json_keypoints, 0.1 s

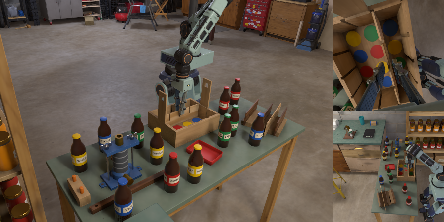R 281 -345 95, 1 1 -100, -99 12 0, 26. Base. Camera 1082 -1294 779, -60 63 -49, 71 70 5
{"arm": {"points": [280.3, -346.0, 215.3, 303.7, -348.2, 95.4, 258.1, -342.5, 95.2]}, "base": [0.0, 0.0, 0.000]}

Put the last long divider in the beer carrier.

{"arm": {"points": [284.9, -342.2, 253.3, 308.4, -344.3, 133.4, 262.7, -338.6, 133.2]}, "base": [-0.2, 0.0, 0.000]}
